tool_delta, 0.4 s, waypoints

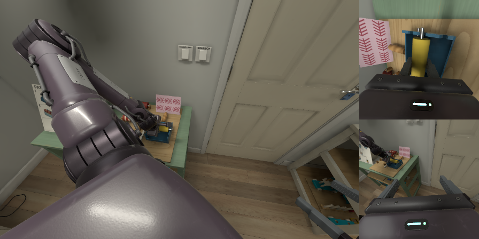R 335 346 68, -29 42 86, 95 2 31, 110. L -126 615 479, 10 86 50, -15 51 -85, 37. Base. Camera 689, 0 75 66, 100 0 0

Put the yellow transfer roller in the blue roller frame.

R500500500500500500500 L500512520500500500491 B500500500
